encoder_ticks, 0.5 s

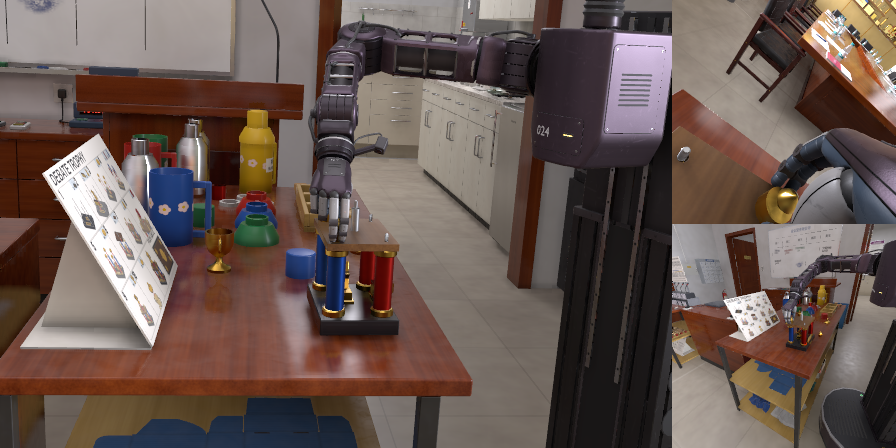R joints 97 42 -117 104 91 -30 -3, 490 -62 928, 0 -1 -100, 45 89 -1, 28, tips 12 19 104, 20 60 105, 5 60 105, -8 33 52, -18 33 47. Torso joints 682. Base. Camera 1051 1065 1245, -43 -87 -23, -90 43 5
3151,2524,715,3237,3082,1702,2014,28,12,19,104,20,60,105,5,60,105,-8,33,52,-18,33,47,682,0,0,2048

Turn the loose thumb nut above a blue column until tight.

2989,2415,965,2925,3448,1233,1110,20,13,23,104,20,56,105,5,55,105,-8,34,56,-18,33,49,681,0,0,2048
